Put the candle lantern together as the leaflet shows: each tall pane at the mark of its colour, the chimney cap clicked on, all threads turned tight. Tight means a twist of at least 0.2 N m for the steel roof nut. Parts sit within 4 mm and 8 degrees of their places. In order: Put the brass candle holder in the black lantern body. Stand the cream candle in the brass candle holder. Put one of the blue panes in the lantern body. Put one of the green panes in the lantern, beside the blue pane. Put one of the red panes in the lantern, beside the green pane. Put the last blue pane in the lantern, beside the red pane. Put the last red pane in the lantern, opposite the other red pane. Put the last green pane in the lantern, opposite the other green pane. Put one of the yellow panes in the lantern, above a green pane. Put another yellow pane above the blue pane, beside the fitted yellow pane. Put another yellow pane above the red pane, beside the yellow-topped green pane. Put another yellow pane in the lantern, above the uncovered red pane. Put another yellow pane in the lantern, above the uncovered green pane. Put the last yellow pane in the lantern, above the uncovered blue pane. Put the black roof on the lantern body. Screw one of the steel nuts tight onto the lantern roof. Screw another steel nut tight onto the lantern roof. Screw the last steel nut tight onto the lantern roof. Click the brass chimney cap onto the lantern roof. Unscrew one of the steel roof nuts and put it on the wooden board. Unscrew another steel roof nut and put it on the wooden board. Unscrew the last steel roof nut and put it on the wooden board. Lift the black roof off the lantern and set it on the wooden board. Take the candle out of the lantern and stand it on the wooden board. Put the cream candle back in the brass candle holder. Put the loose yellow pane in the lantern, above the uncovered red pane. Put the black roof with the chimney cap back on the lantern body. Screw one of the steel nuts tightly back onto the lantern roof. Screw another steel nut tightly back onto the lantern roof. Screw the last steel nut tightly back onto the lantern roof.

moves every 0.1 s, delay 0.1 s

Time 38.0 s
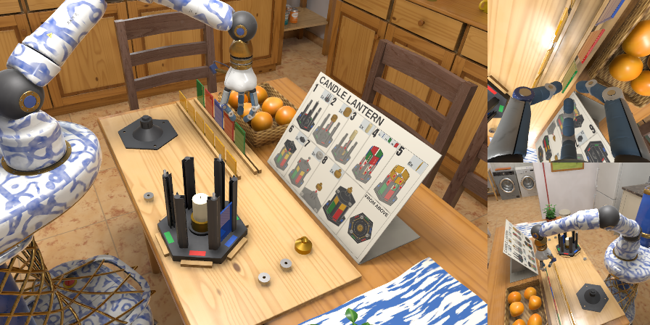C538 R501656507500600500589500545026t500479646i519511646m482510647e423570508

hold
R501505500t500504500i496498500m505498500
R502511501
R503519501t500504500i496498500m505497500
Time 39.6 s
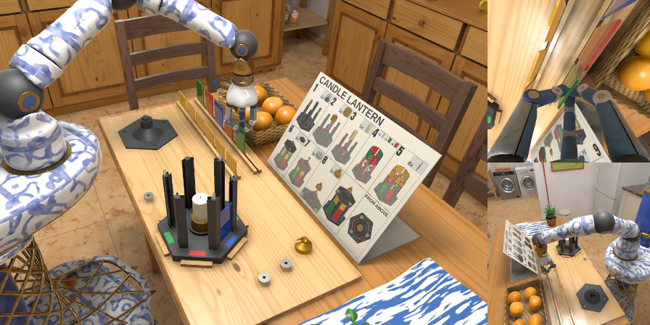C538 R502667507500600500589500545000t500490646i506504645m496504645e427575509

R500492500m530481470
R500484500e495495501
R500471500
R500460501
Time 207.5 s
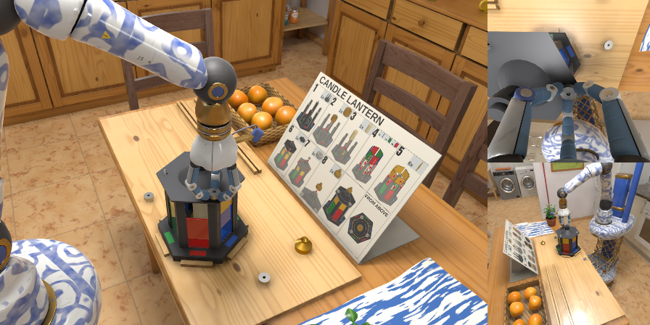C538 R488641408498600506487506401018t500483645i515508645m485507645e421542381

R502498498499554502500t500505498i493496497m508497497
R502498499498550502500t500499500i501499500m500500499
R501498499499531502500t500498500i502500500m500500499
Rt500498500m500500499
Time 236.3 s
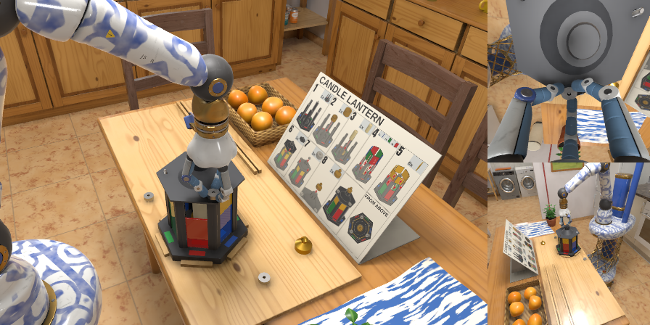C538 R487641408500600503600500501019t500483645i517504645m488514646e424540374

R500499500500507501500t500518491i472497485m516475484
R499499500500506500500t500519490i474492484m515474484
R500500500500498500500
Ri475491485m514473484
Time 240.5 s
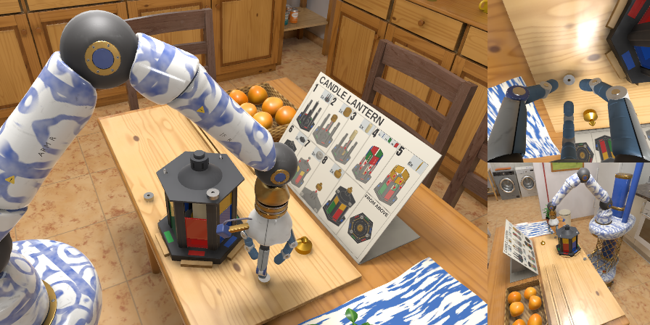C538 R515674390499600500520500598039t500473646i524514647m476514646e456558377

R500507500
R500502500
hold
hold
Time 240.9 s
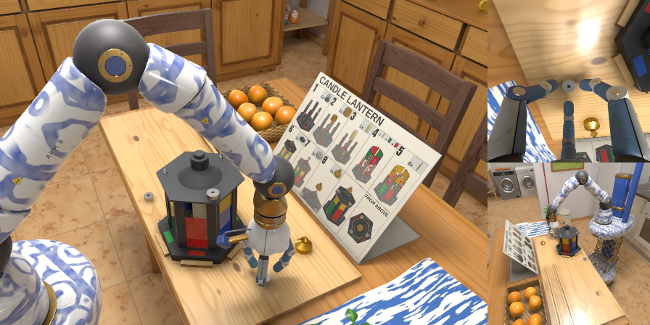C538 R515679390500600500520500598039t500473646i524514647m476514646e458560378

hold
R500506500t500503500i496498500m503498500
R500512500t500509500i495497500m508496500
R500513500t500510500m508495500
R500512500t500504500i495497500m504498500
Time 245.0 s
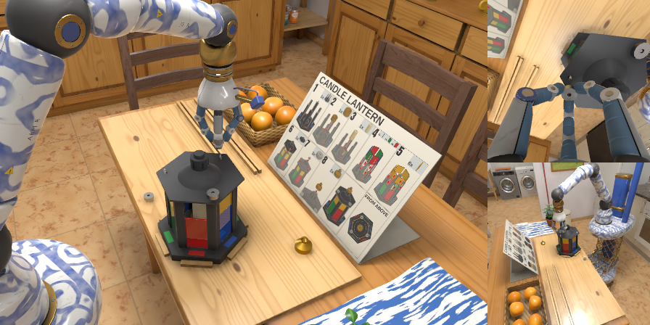C538 R488632441501600500415500448019t500484645i515509646m484509646e440548379

hold
hold
hold
hold
R500501499
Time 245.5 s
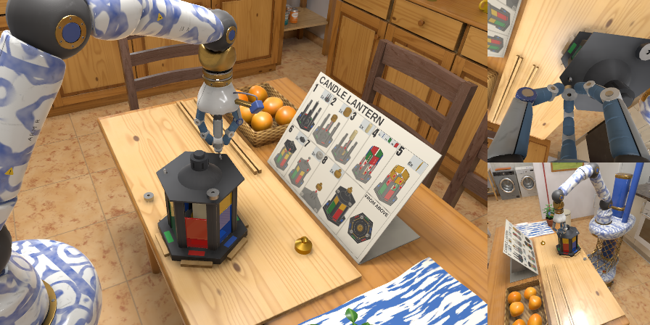C538 R488634441501600501415501447019t500484645i515509646m484509646e441548379

R501503499
R503504498
R503504498
R502504498
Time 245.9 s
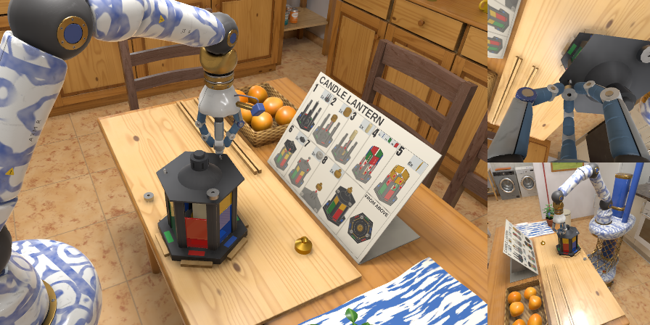C538 R489635440501600501415501447019t500484645i515509646m484509646e441549379

R502504497
R502504497
R502505499
R501505500
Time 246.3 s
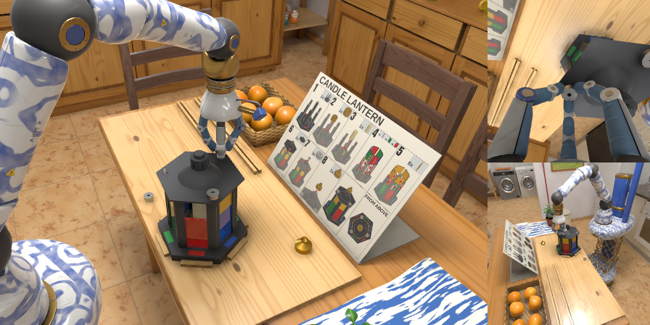C538 R490637440501600501415501447019t500484645i515509646m484509646e442549379

R500505500
R499505500
R500504500
hold
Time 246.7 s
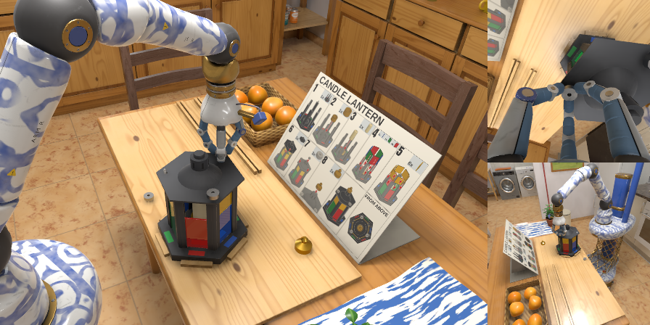C538 R490640440501600501415501447019t500484645i515509646m484509646e442549380

hold
R500500500499504500500i485492492m520490489
R500500500498523501500
R500499500498543501500
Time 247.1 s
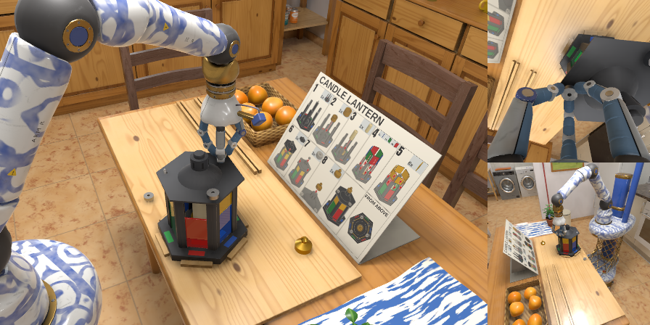C538 R490640440500600500411500454019t500484645i516509646m485510646e442550380

R500499500497552501500
R500499500496554500500
R500499500495554500500i483494492m517488489
R500499500496554499500
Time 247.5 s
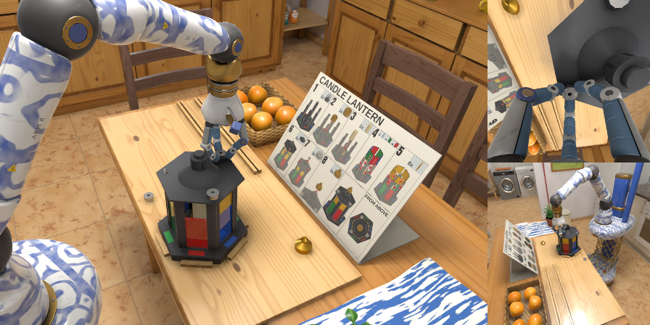C538 R490640440498600496405499530019t500484645i517508646m486510646e441551384

R500499500496554498500
R500499500497554497500i482495491m516489490
R500500500497554497500e490501510
R499499500498554497500
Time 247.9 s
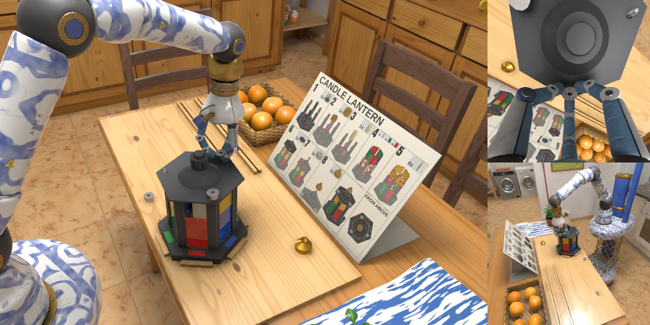C538 R490640439496600494458504591019t500484646i517509646m486510645e439552388

R500499501498554497500
R500499501497554497500
R500499501497554496500
R501499501497553496500i483496493m516489491
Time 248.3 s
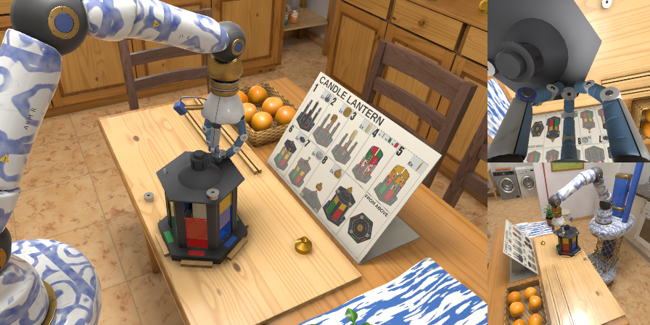C538 R490640440496600494539507592019t500483646i516508646m485509645e435553392

R501499500498553497500
R501499501498554496500
R501499500497554496500
R502499500497554496500i486497493m517491490
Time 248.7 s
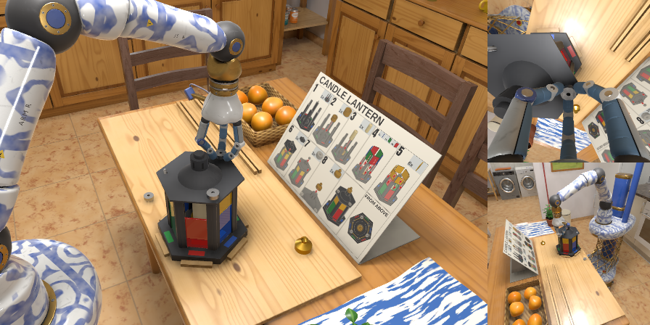C538 R489640440496600494594506534019t500483646i515509646m484508646e431554395

R502499500498554496500t500512494i487497494e491506511
R502499500498554496500i488497495m516492491
R502499500498554496500i489497495
R503499499498554496500
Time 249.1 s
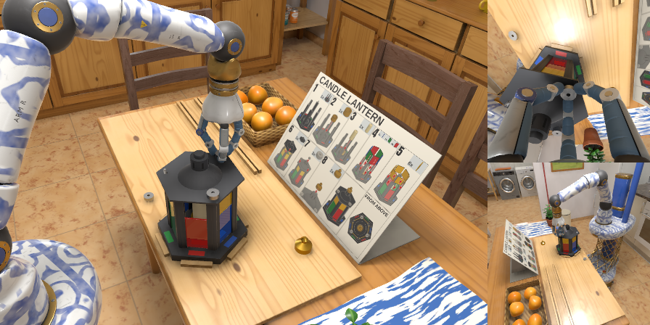C538 R489640440496600494589501454019t500483646i514509646m483508646e428556400

R503499499497554497500
R503499499497554497500i489496495m518491490
R502499499498553496500
R502499498498554496500t500509496i491496496m515493492e490509512
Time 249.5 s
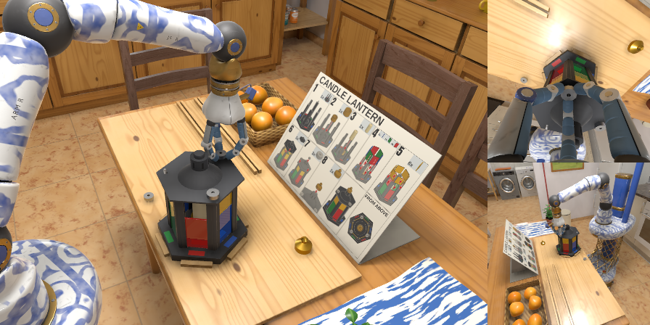C538 R490640440495600494526496403019t500484645i514510646m483508647e425559404

R503499498497554496500t500503499i497498499m505497498
R502499498497550497500t500499500i500500499m499500500
R502499498498531498500t500498500i501500500m499500500
R501499499499511499500t500497500i502501499m499500499
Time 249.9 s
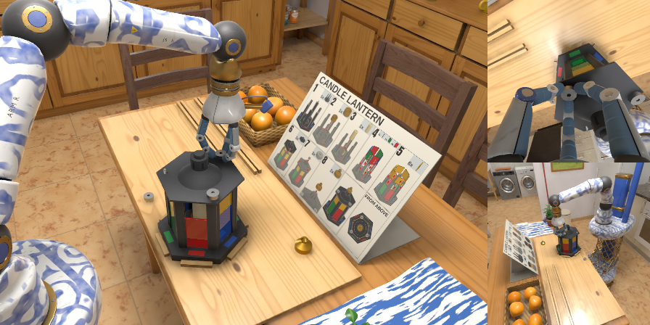C538 R490640440496600495453493412022t500483646i515510646m481510647e421563409

R501497500t500497500i503502500m499500499
R500495500500496500500
R500494500500477501500m500499499
R499494500501456502500
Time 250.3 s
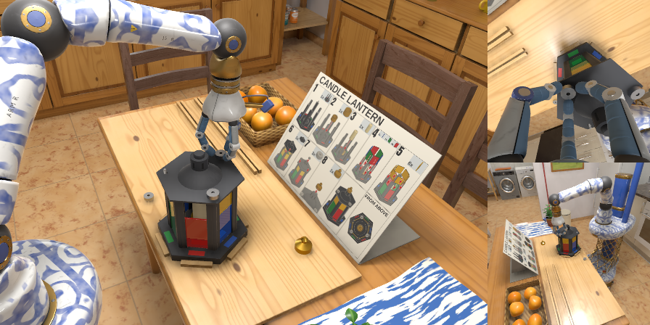C538 R490639440496600494455493411027t500479646i517511646m479511647e421563409

R499496499501448502500t500499500i501500500m500501500
R499498499502446503500t500498501i502500501
R500499500502446505500t500502499i498497499m505499498
R500500500502447505500t500500501i501499501m502500500e509495492
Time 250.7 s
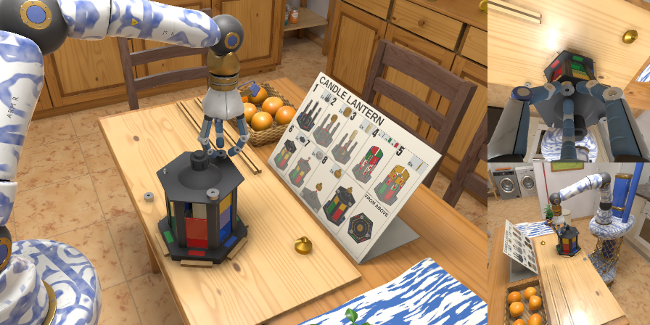C538 R490637440498600494532495405029t500478646i519511646m480511646e423558404

R500500500502447505500t500503499i496497498m505497498
R500500500502447504500t500507497i491495496m509495496
R500500500503447504500t500499501i501501501m499500501
R499500500503447504500
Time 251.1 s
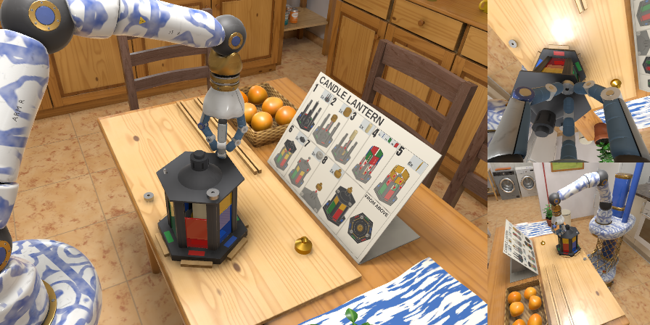C538 R490637440496600494591501458016t500483644i513508644m487508644e427556400

R500500500502446504500m494503503
R500500500502446503500
R500499501503447503500t500499500
R499499500503447504500
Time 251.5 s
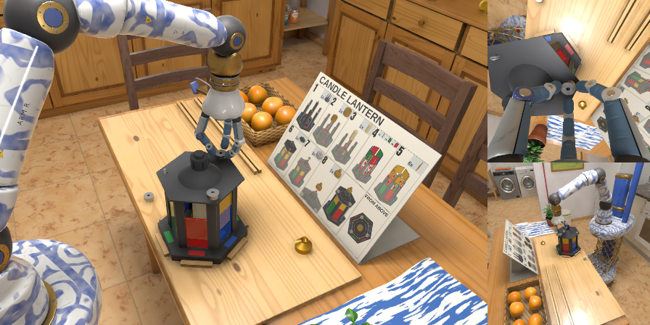C538 R490637440497600494592505539027t500479647i519511647m481510646e431554396

R500500500502447504500e506499494
R500500500502447503500
R500500500502446503500
R500500500502446504500
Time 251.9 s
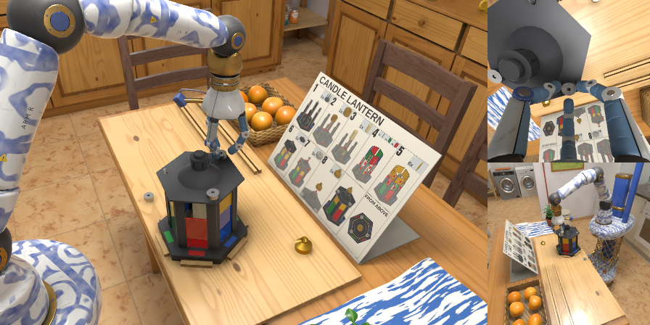C538 R490637440496600494534506594027t500478647i519511647m481510646e434553392

R500500500502447504500
R500500500503447503500
R499499500503447503500
R499499500502447504500
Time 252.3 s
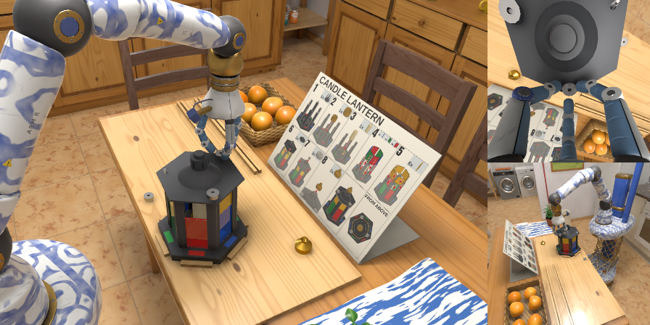C538 R490637440496600495454503589027t500478647i519511647m481510646e437552389

R500500500502447504500e506500496
R500500500503446503500
R500500500503446503500
R500500500503447503500
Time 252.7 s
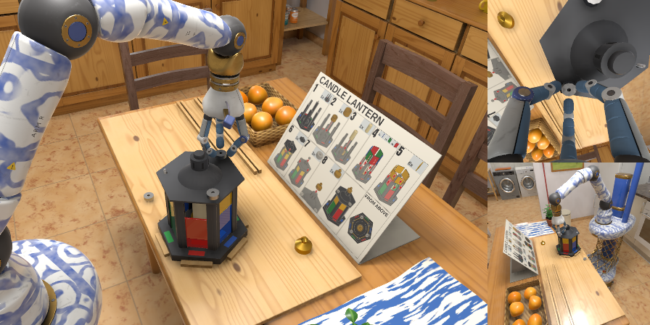C538 R490637440496600494404498527027t500478647i519511647m481510646e440552386

R500500500502447503500
R500499500502451503500
R500499500502470502500
R500500500501489501500
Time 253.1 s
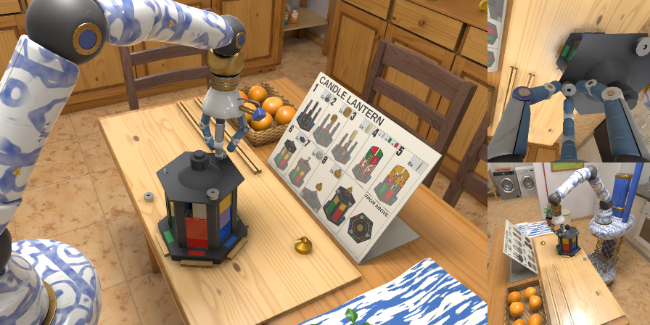C538 R490637440496600494411494454027t500478647i519511647m481510646e444552383

hold
hold
hold
R499504500
R499508500t500503500i497498500m502499500
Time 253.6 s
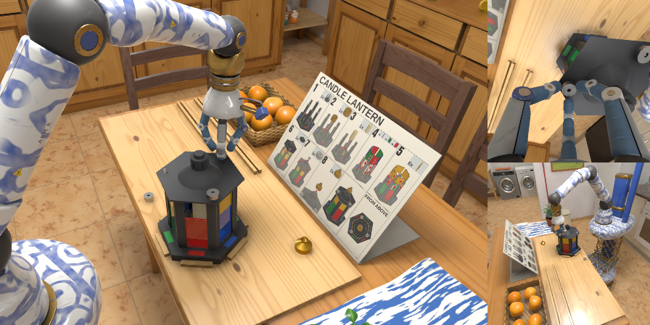C538 R490637440496600494413494450027t500478647i519511647m481510646e444552382

R500507500t500504498i495497498m504498498
R500504500t500513494i484491491m516491492
Rt500501500i498499499m501500500
R500501500500504500500t500507497i489494495m509495496
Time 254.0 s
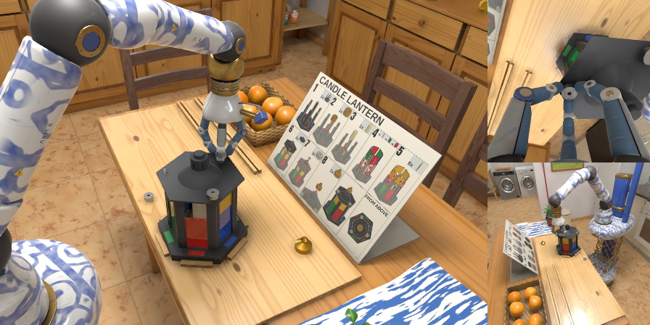C538 R490640440496600494413494451021t500482645i516509646m484509645e445552383

R500500500499523498500t500513494i482490490m516491491
R500501500498544497500t500519490i475486484m523487485
R500500500497552497500t500520490i474486483m524486484
R500500500497554497500t500521489i472486481m525485483
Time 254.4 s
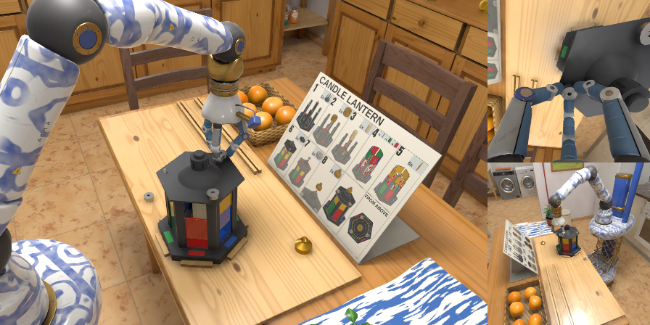C538 R490640440496600495402495483019t500483645i516508646m485509645e443552384

R500500500497554497500t500520489i472487482m524485483e490500509
R500500500498554497500t500518490i472490483m522484484
R500500500497554496500i473491484m521484485
R500500500497554496500t500517491i473492485m519484487
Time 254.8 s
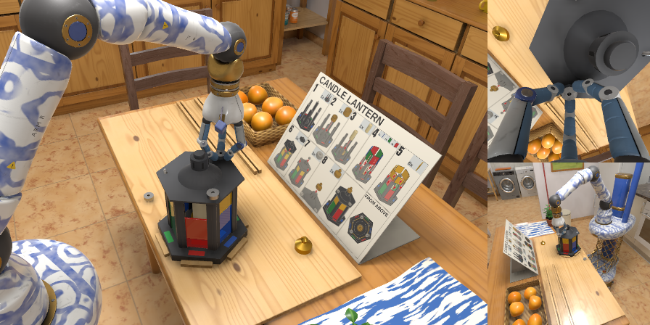C538 R490640440496600495421500561018t500483645i517505645m487510644e440552387

R500500500497554497500i473493485
R501500500498554497500m518484487
R501500500497553497500i474493486
R501500500497553497500t500517491i475494486
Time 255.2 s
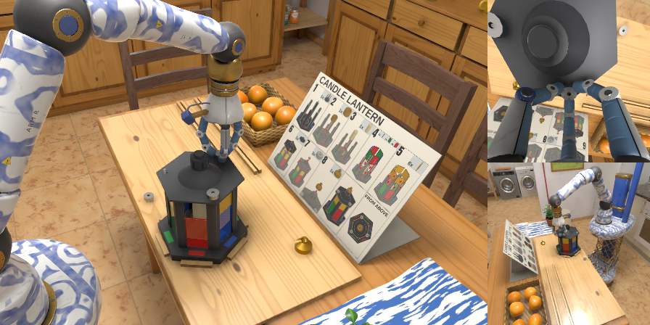C538 R490640440496600495492505600018t500483646i516506645m486509645e436552390

R502500500497554496500i476494487m519486488
R502500500497554496500e490504511
R502500499497554496500t500516491i477495488m518487488
R502500499497554496500i478495489
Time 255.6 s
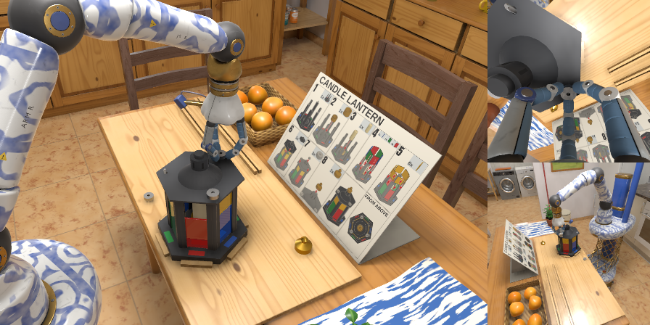C538 R489640440496600494567507574018t500482646i515507645m485508645e433554394

R502500499498554497500
R502500498498554497500
R502500498497554496500t500517491m521487487
R502500498497554496500
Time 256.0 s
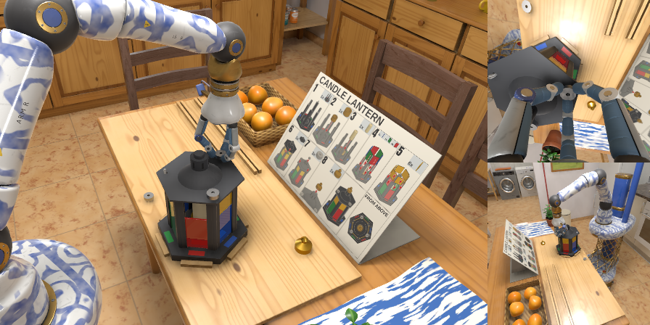C538 R489640440496600495600504500019t500482646i514507645m483507645e429555398

R501500498497554497500
R501500498497554497500t500518491m523488486e491508513
R501500498497554496500
R501500498497554496500
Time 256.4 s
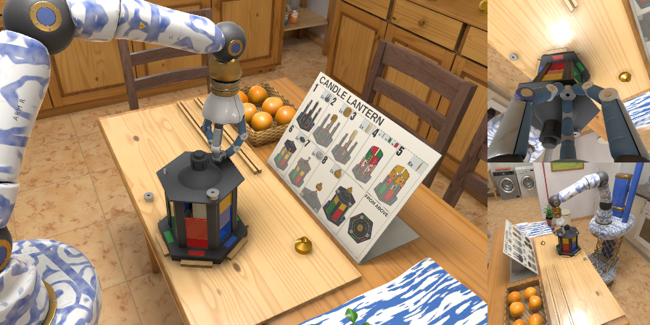C538 R490640440496600495567499426019t500482646i513508645m483507646e426558403

R501500498498554497500t500516492i481493490m522488487
R501500498498554497500t500512494i486495493m517491491
R501499498497554496500t500504498i495498498m506497497
R500500498497550497500t500499500i501500500m500500499
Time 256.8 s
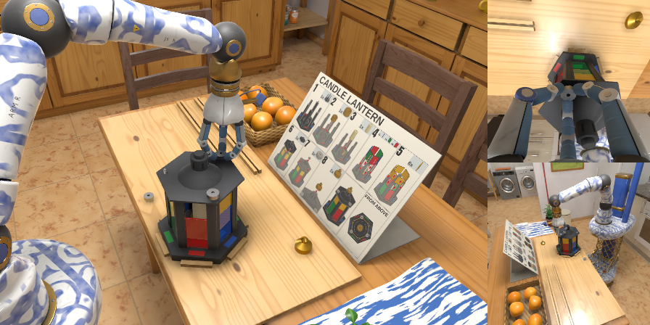C538 R490640440496600495491495401019t500483645i513509645m482508646e422561407

R500500499499530498500t500498500m499500500
R500499500499510499500t500498500i501501500m499500500
R500497500t500498500i501502500m499500500
R500495500500496500500i501502499e499501500
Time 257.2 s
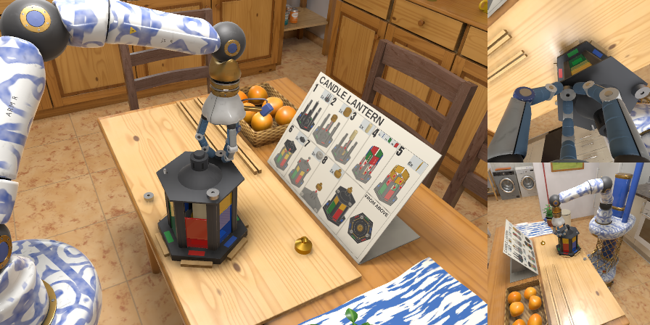C538 R490640440496600494446493416023t500481646i515509646m480510647e420564410

R500493500501477501500i501501499m499500499e500496496
R500493500501456501500i502501500
R500496500501448502500t500498500i503501501m500501500
R499499500501447503500t500499501i503500502m502501501
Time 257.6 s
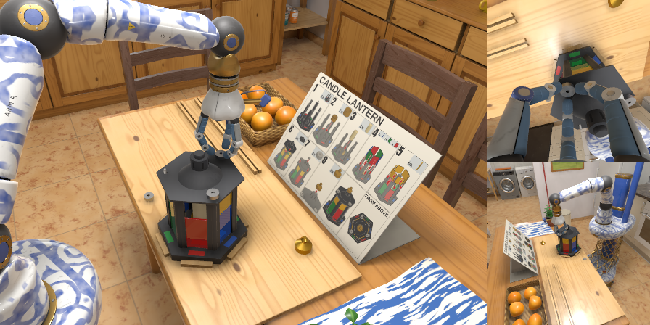C538 R490638440498600494478494403026t500480646i516510645m479509646e420561408

R500500500502446504500t500502500i499498500m504500499
R500500499502446505500t500500501i501500501m502501500
R500500500502446505500
R500500500502446504500
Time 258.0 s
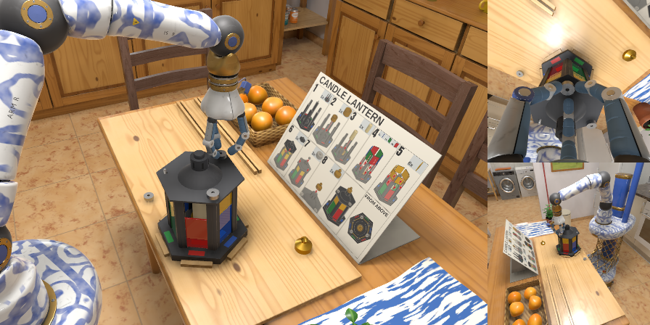C538 R490638440497600494556497418025t500480646i517510646m482510646e424557402

R500500500502446503500e506495492
R500499500502447503500
R500500500502447504500
R500500500502446504500
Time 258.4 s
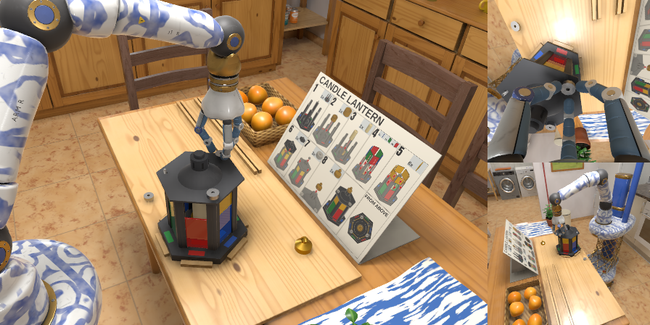C538 R490637440497600495599502486027t500479647i518511647m482511646e428555398

R500499500502446503500
R499500500502446503500
R499500500502446504500
R500500500502447504500
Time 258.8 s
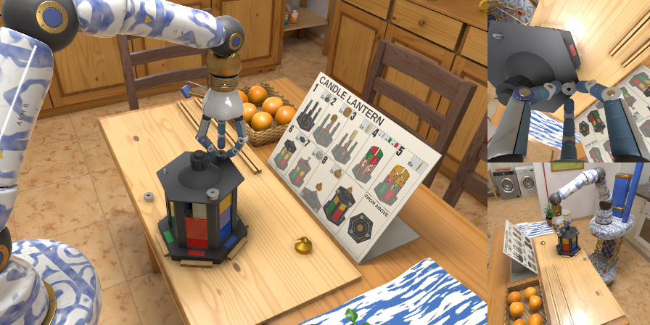C538 R490637440497600495577506563027t500479647i518511647m482511646e431553394

R500500501502447503500e506499494
R500500501502446503500
R499500500502446503500
R500499499502447504500
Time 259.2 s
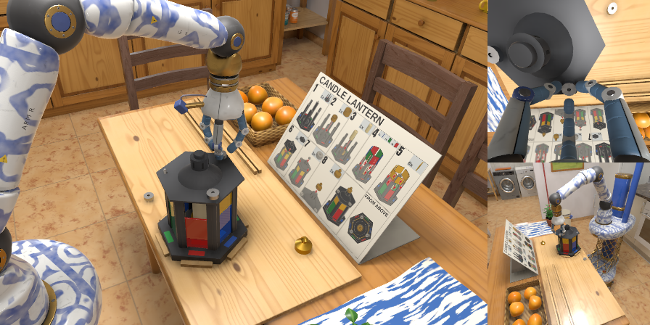C538 R490638440497600495505506600027t500479647i518511647m482511646e435552391

R500499500502447504500
R500500500502446503500
R500500500503446503500e504499494
R500500500503447503500
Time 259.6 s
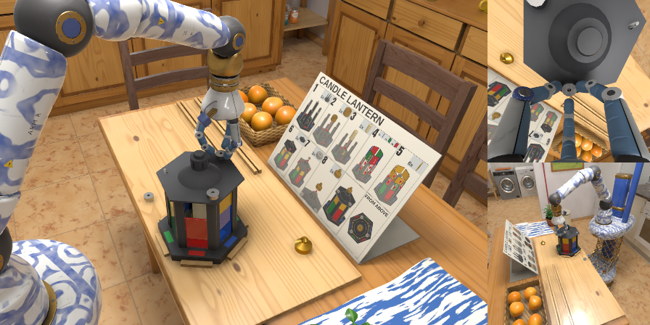C538 R490637440497600494430502572027t500479647i518511647m482511646e438552387

R500500500502446503500
R500500500502446503500
R499500500502446503500
R500499500502450503500
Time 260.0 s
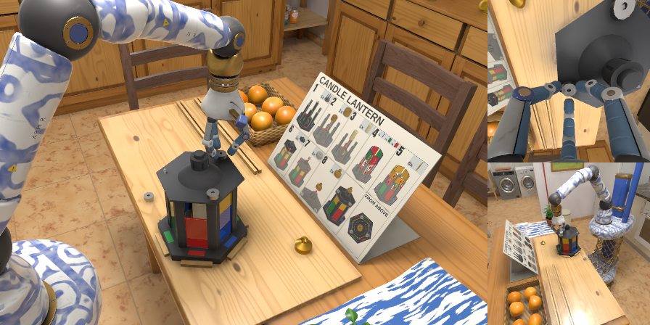C538 R490638440497600495400496497027t500479647i518511647m482511646e441552385

R500499500502470502500
R500500500501490500500
hold
hold
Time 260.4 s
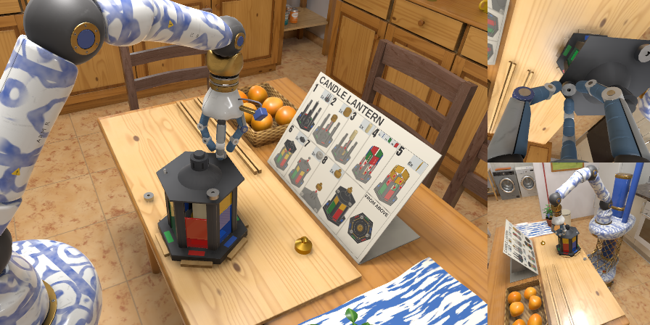C538 R490637440497600495413495451027t500479647i518511647m482511646e443552383

hold
R500504499
R500508499t500503500i498499500m501499501
R501507500t500503499i496498499m503498499
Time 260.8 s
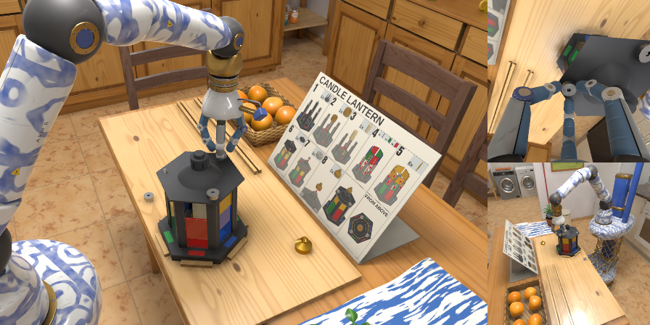C538 R490638440497600495413495451027t500479647i518511647m482511646e443552383

R500504500t500512495i485491493m514491493
Rt500501500i499499500m501499500
R500500500500504500500t500508497i491495495m510495495
R500500500499523499500t500515493i482490489m518491490
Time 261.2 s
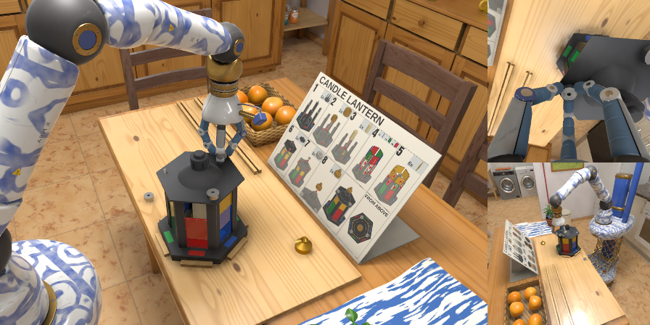C538 R490640440497600495413495451021t500482646i516509646m484509646e444552383

R500501500498543498500t500519491i477487486m523487486
R500500500498552497500t500517491i479488487m520488488
R500500500498554497500t500516492m519489489
R500500499498554497500t500515493i480490489m518490490
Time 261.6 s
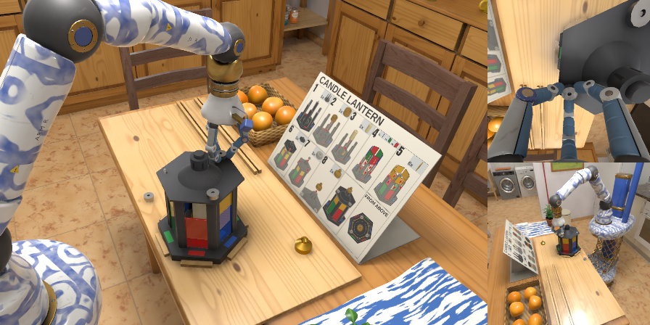C538 R490640440497600495400497504019t500483646i516508646m485509645e442552385

R500500500497553497500t500514493m517490491e490501510
R500500500497554497500i481491489m516491491
R500500500498554497500i482491490
R500500500498553497500t500513493m515492492
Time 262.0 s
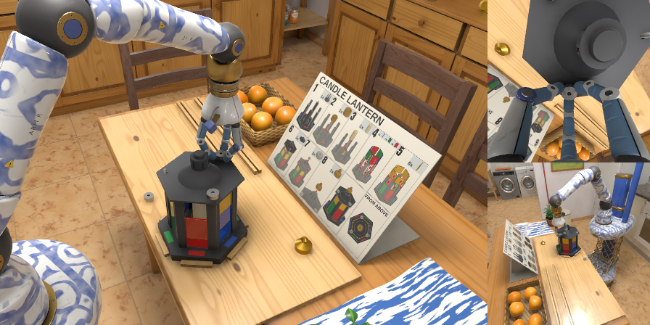C538 R490640440497600495436502577019t500483646i516508646m485509645e438552389

R500500500498554497500
R500500500498554497500m514492492
R501500500497554497500
R501500500497554497500
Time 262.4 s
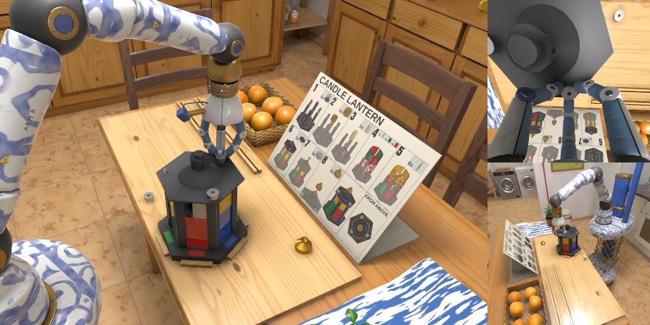C538 R490640440497600495513505599019t500482646i516508646m485509645e435553391

R501500500498553497500t500515493i481492490m515492492
R501500500498553497500t500516492m516492491e490503511
R501500500498554497500i480492490m516491491
R501500500498554496500
